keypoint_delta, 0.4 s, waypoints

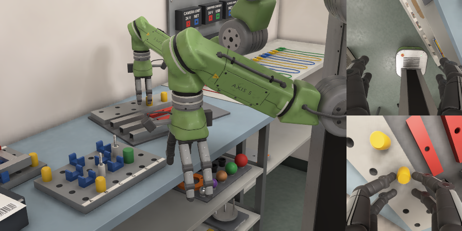R -117 554 1531, 0 100 0, 13 0 -99, 27, tips 18 -22 146, 18 22 146, -18 22 147, -18 -23 146. L 22 452 794, 0 100 0, -26 0 96, 126, tips 18 74 147, 18 -74 147, -18 -74 147, -18 74 147. Base. Camera 606, -1 38 93, 100 2 0

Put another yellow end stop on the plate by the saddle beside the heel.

R500500500503500479497500521t500509498i500488497m500488497r500513497 L500500500500500500500500500 B500500500
